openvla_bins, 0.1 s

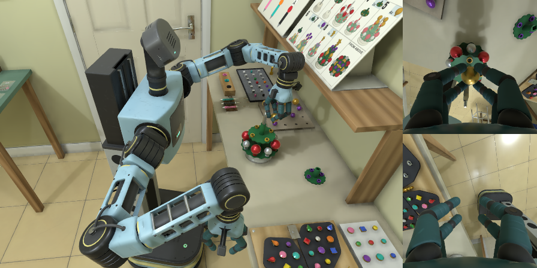R 58 280 691, 0 76 65, -98 -12 14, 32, tips 19 -24 131, 19 24 131, -19 23 131, -19 -24 131. L 285 -70 1033, -8 78 62, 47 57 -67, 11, tips 19 14 129, 19 -13 129, -19 -11 129, -19 13 129. Base. Camera 1601, 0 -76 -65

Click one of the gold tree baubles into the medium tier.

128 128 128 128 128 128 72 128 128 128 128 128 128 128 128 128 128 128 128 128 134 133 126 129 127 0 127 127 127 128 128 128 128 127 128 128 128 128 128 128 128
